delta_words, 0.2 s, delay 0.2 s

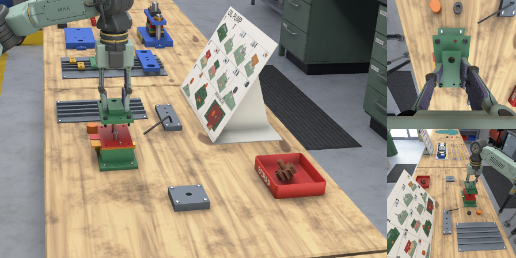R -165 530 1353, 0 100 0, 98 0 22, 36. Base. Camera 668, 2 40 92, 100 -4 0

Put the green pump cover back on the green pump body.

R left 1 down 7 close 35 B500500500
